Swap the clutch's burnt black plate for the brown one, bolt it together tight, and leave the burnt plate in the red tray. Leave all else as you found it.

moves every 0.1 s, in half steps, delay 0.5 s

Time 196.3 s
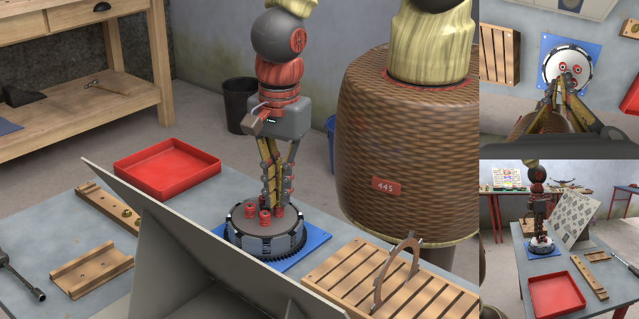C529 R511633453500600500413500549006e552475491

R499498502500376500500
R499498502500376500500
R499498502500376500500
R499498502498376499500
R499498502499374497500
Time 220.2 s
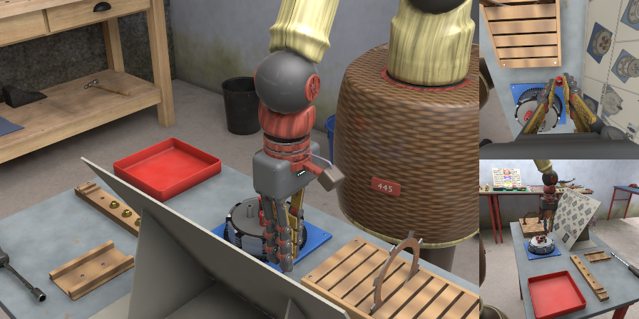C529 R512640422500600501429501429017e550485472

R499500502
hold
hold
hold
R499498502500500500510
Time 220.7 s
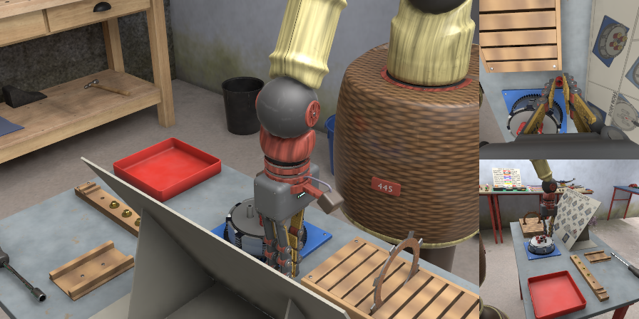C529 R512648422500600500429500429017e547491469

R499498502500500500505
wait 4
R501486503
R501468503
R501444504
R499424510
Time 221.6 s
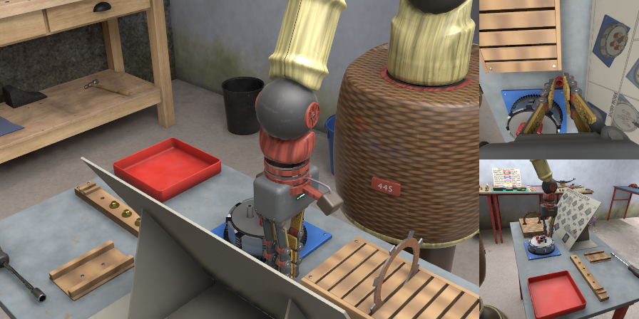C529 R512648422500600500429500429021e547491468

R492424531
R483442564
R475464591
R472476598
R476488585
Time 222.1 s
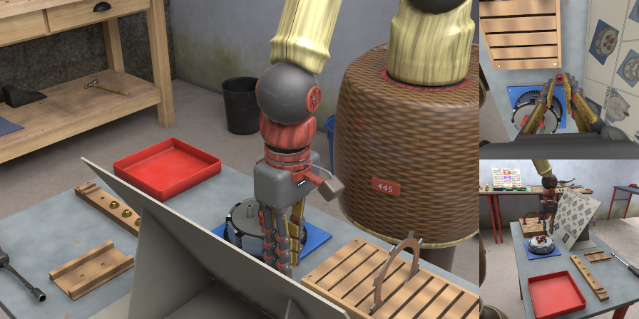C529 R512641422500600500429500429022e549487471

R483504564
R491518539
R497522516
R499520504
R502516501
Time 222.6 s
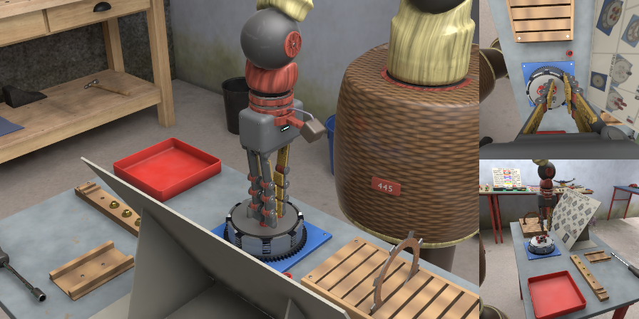C529 R507629440500600500429500429022e552477485

R503510503
hold
hold
hold
hold
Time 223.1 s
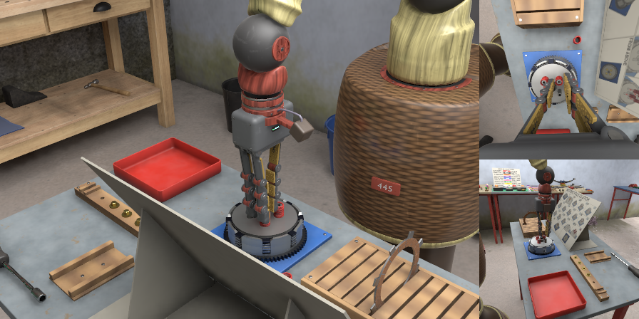C529 R505634447500600500429500429022e549478488

R500498500500500500490
hold
hold
hold
hold
hold
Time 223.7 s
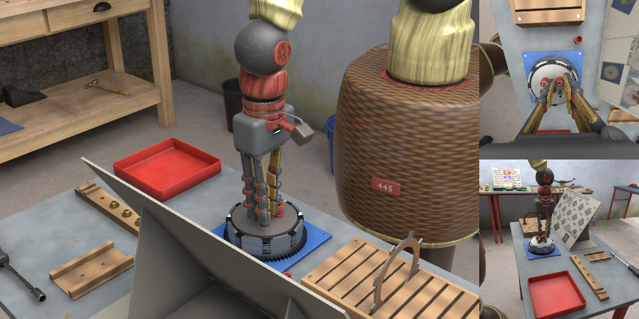C529 R505635447500600500429500429022e548479487

R501488503
R501474503
R501460503
R502452501
R513458485
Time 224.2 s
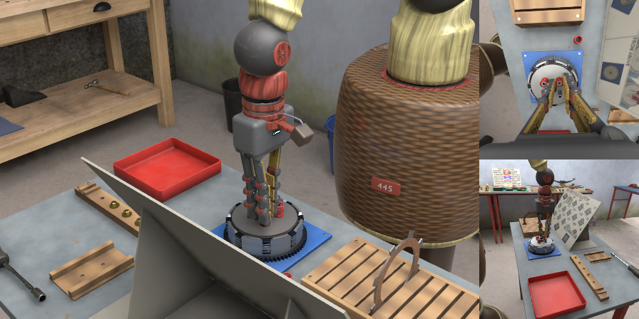C529 R505635447500600500429500429017e548479487

R533472458
R550488436
R560496425
R553512435
R537534457
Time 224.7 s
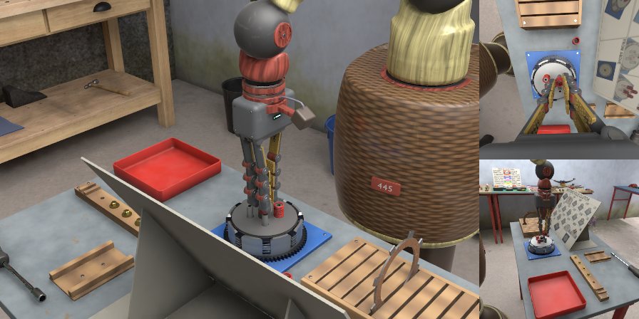C529 R505627447500600500429500429017e551475490

R519552481
R506560496
R499562502
R499560504
R499546502
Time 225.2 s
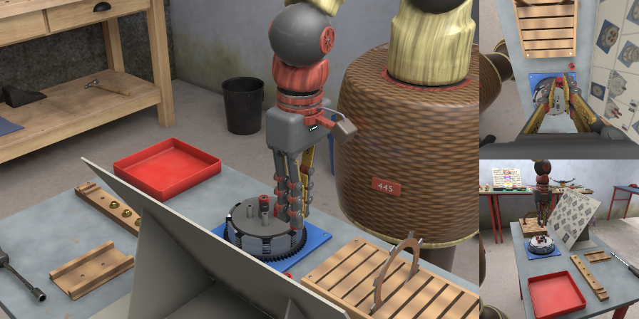C529 R518627431499600501430501429017e557475483

R501530503
R501518504
R501512504
R499508502
R499504502
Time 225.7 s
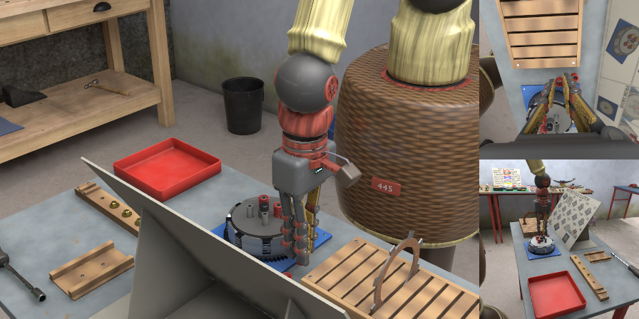C529 R519643429500600501429501429017e553484474

hold
hold
R501498503500500500510
R499498502500500500505
hold
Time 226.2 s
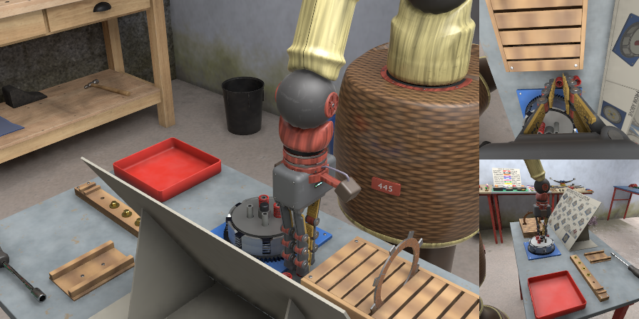C529 R519648429500600500429500429017e551488471

hold
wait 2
R501490503
R501482503
R501470503498476499500
R501462504498436499500
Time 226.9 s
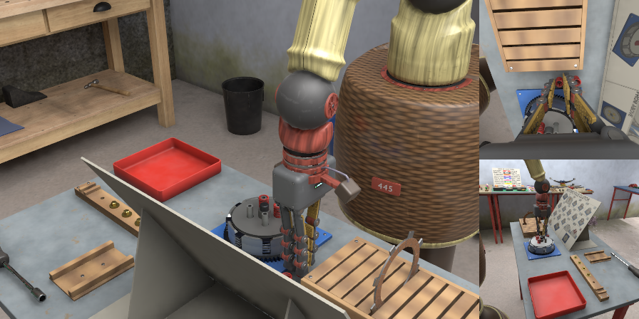C529 R519648429500600500429500429021e550488471

R499452504500404500500
R498444506500392500500
R495444515500390500500
R488454536501390498500
R483468553501390498500
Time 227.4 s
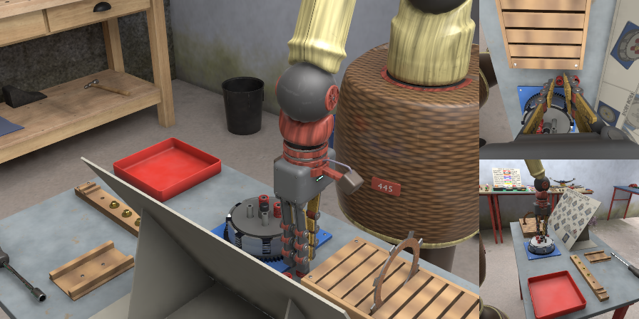C529 R519645429500600500438500421022e552486473

R478478560501392498500
R479484563500392500500
R480486561500390500500
R481488557500390500500
R483490551502390501500
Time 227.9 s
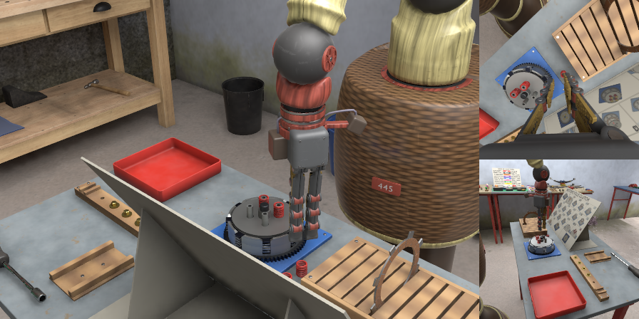C529 R518632434500600500529500404022e556478481

R488498538502390501500
R494512523500390500500
R498520512500390500500
R501518504500390500500
R502512501499414502500
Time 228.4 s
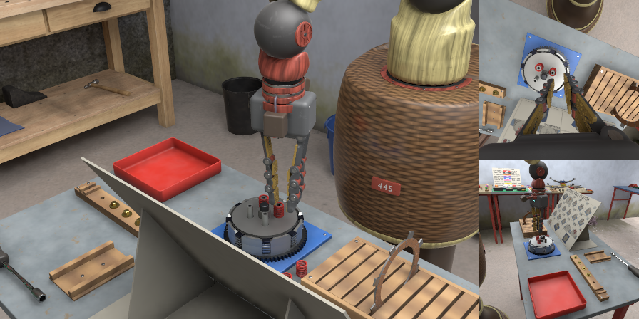C529 R512629449500600499596499471022e555474490

R502510501499456502500
R503510503
R502508501
R500504500
R499500502
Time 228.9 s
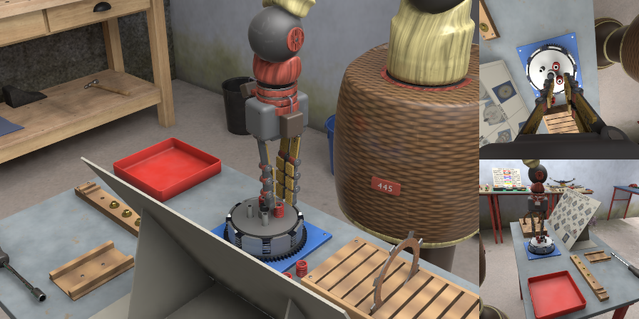C529 R511633453500600500578500563022e552475492

hold
hold
hold
R502498501500500500490
hold
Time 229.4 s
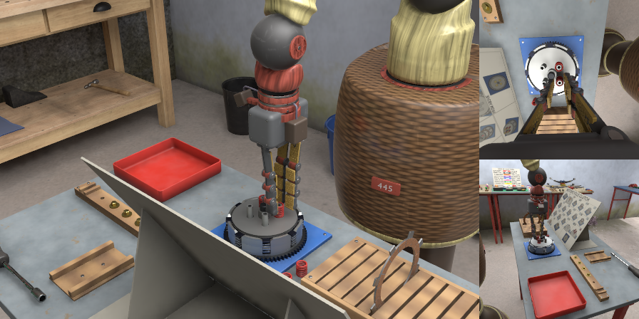C529 R511635453500600500571500571022e551476490

hold
hold
hold
hold
hold
hold
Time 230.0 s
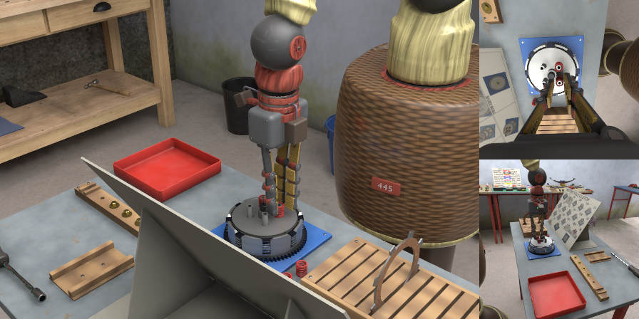C529 R511635453500600500571500571022e551476490

R501488503
R501474503
R501460503
R501452503
R513458487
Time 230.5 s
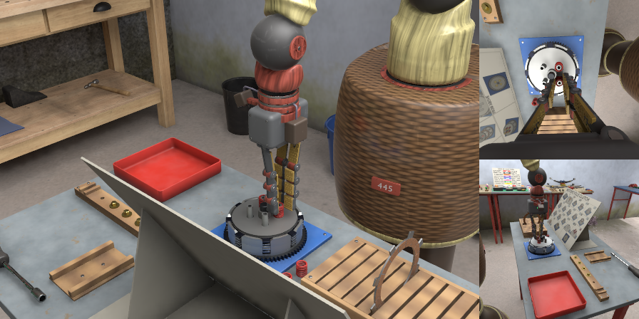C529 R511635453500600500571500571017e551476490

R534472461
R554488438
R564494426
R558512439
R538532460
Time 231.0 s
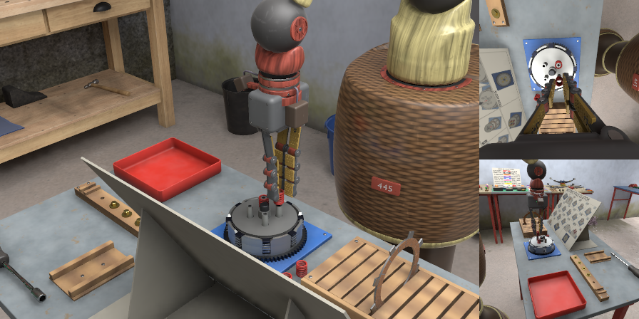C529 R511627453499600500571501571017e555473493

R520552483
R506562496
R501564503
R499560504
R499546502
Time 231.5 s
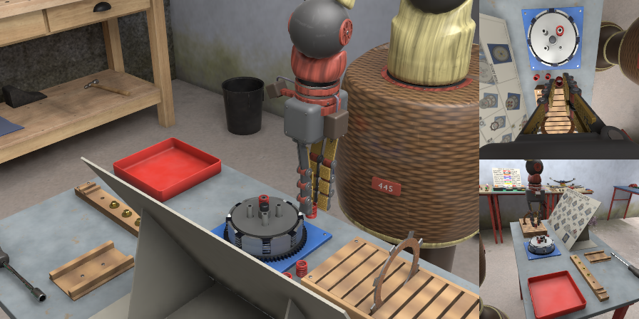C529 R525627437499600501571500571017e562472488

R501532504
R501518503
R501512504
R499508502
hold
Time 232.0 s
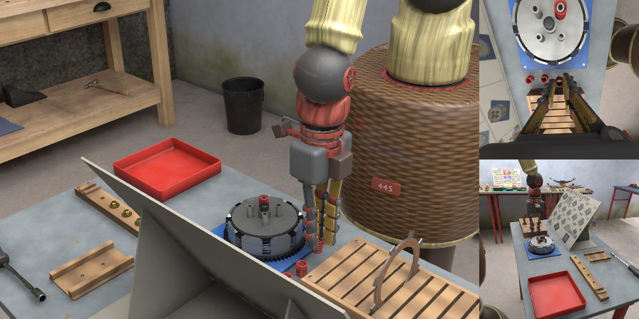C529 R526643436500600500571500571017e556481478

R499498502
hold
hold
hold
hold
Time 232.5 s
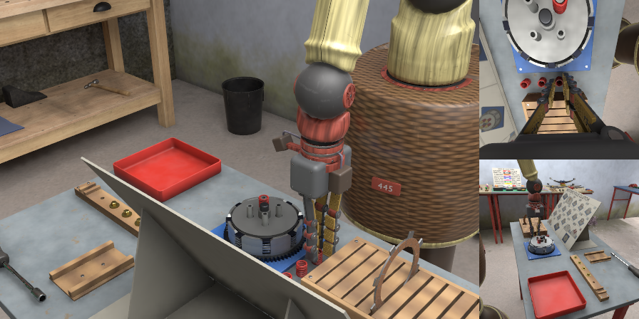C529 R526648436500600500571500571017e554485475

hold
hold
R499498504500500500510
R499498504500500500505
hold
R499496502
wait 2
R501486503
R501466503
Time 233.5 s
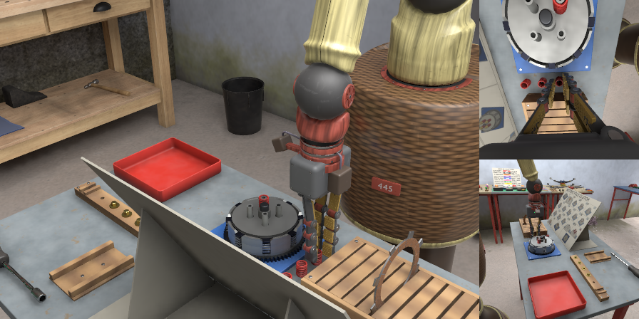C529 R526648436500600500571500571017e554485475

R496440505
R490418511
R473422531
R449448559
R430472578
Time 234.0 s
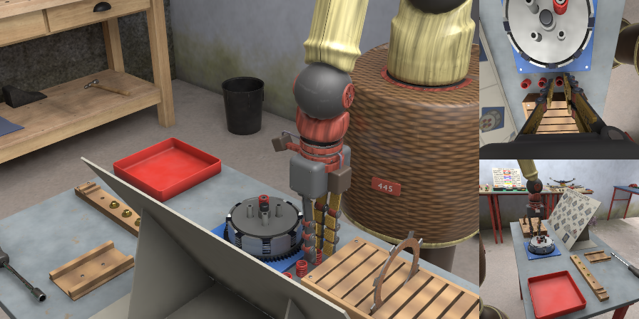C529 R526647436500600500571500571022e554485475

R424482585
R433490577
R448500563
R467510542
R486522518
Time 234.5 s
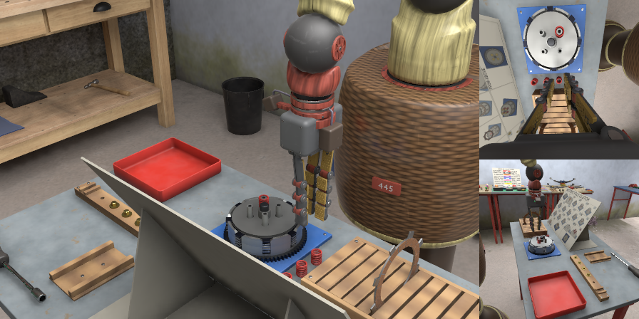C529 R522632440499600500571501571022e558475487

R498524506
R502520501
R502512501
hold
hold
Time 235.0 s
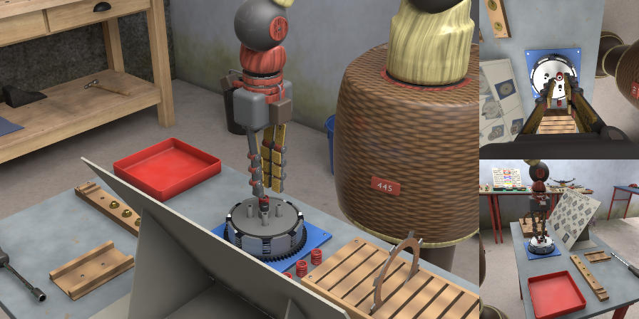C529 R505630459500600499571500571022e551474495

hold
hold
hold
hold
hold
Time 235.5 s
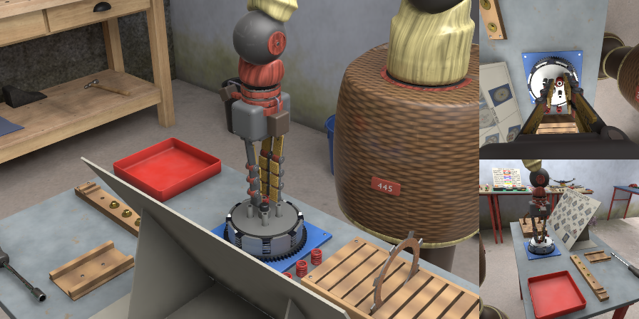C529 R505635459500600500571500571022e548477493

R502496501500500500490
hold
hold
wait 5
R502490501
R501476503
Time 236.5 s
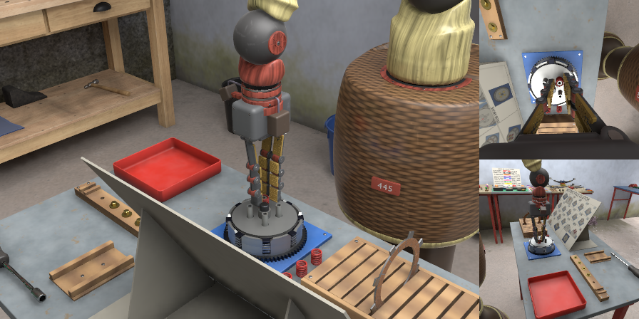C529 R505635459500600500571500571018e548477493

R501460503
R503452503
R521458494
R551472479
R576486466
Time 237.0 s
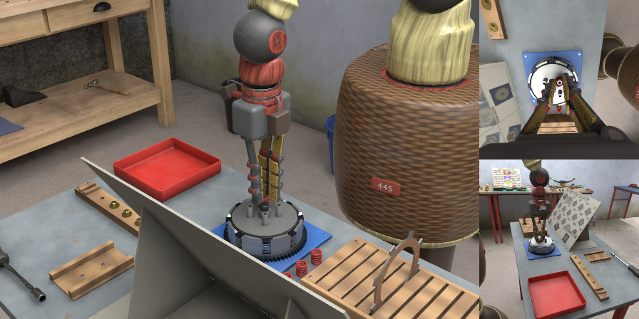C529 R505634459500600500571500571017e548476493

R591494458
R596498458
R597500460
R580514469
R553534479
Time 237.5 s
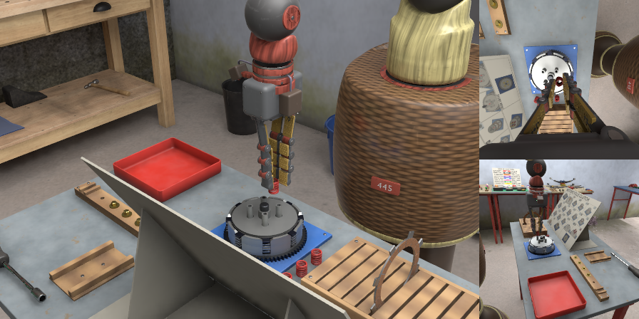C529 R511625456499600500571500571017e556471497

R527554490
R508562496
R501562504
R499558504
R501546504
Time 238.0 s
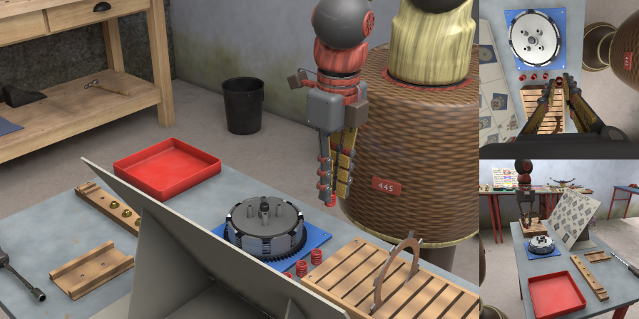C529 R534627446499600501571500571017e567469493

R501532503
R501518503
R499512502
R499508502
hold
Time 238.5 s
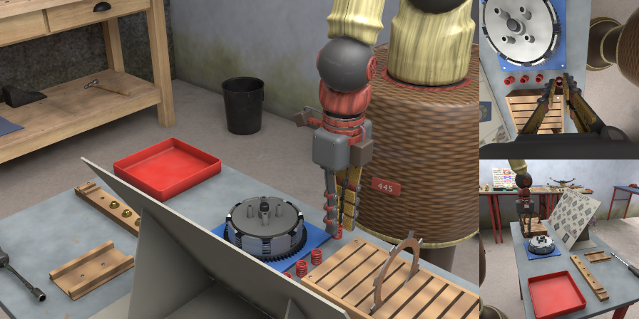C529 R535643445500600500571500571017e561478482

hold
R499498502500500500510
R499498502500500500505
hold
hold
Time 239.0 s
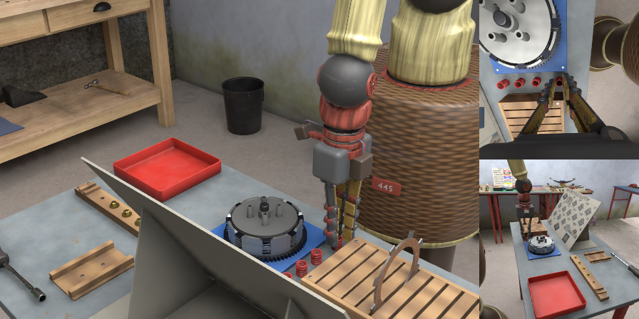C529 R536648445500600500571500571017e558482479

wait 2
R501494504
R501480504
R499460502
R497434501
R492418504502498501500
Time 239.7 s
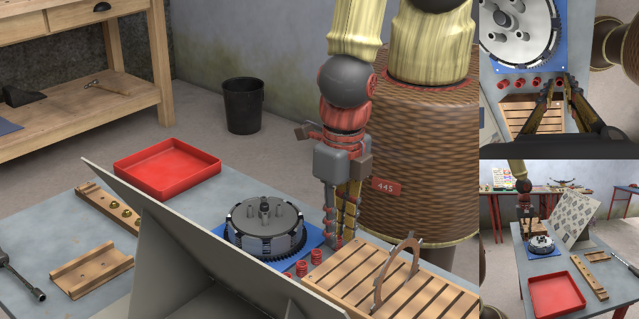C529 R536648445500600500571500571022e558482479

R464430513506492508500
R431452519512484514500
R410472523517480520500
R404480523518478523500
R407486526518478523500
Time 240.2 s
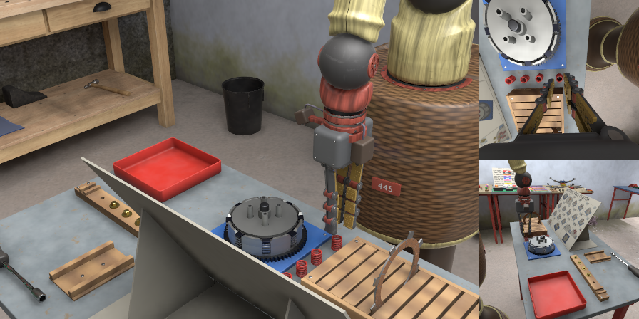C529 R536639445500600500571500571022e562477483

R416488525517480520500
R437502519513484517500
R458516512508490513500
R481524506
R495522503501498503500
